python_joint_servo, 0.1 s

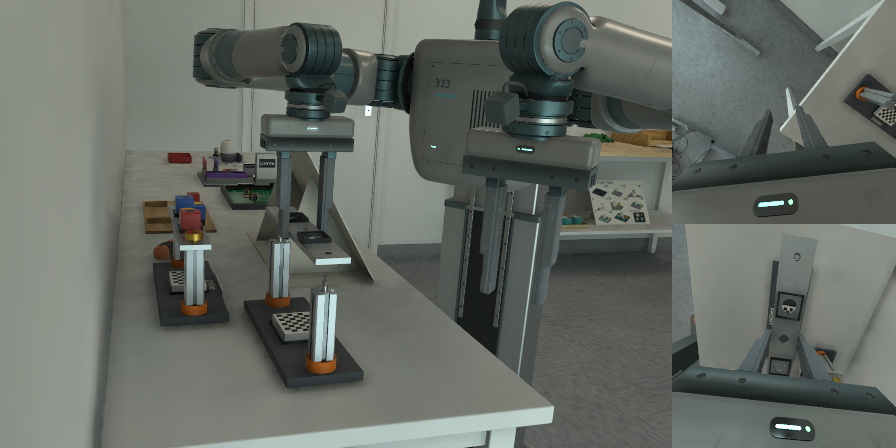R joints 94 17 -88 88 -86 94 18, 631 -22 182, 0 -1 -100, 80 -60 0, 48. L joints 93 40 -83 73 -90 99 38, 721 337 200, -1 -1 -100, 9 -100 0, 44. Torso joints 694. Base. Camera 1401 563 427, -80 -55 -24, -57 82 5
right.servo_j([1.646, 0.289, -1.536, 1.535, -1.503, 1.635, 0.316])
right.gripper.move(0.048)
left.servo_j([1.620, 0.697, -1.447, 1.270, -1.578, 1.729, 0.666])
left.gripper.move(0.044)
torso.move(0.694)
base.move(0.000, 0.000, 0.000)

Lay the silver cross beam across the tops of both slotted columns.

right.servo_j([1.626, 0.284, -1.546, 1.531, -1.525, 1.613, 0.315])
right.gripper.move(0.038)
left.servo_j([1.620, 0.698, -1.447, 1.272, -1.577, 1.729, 0.666])
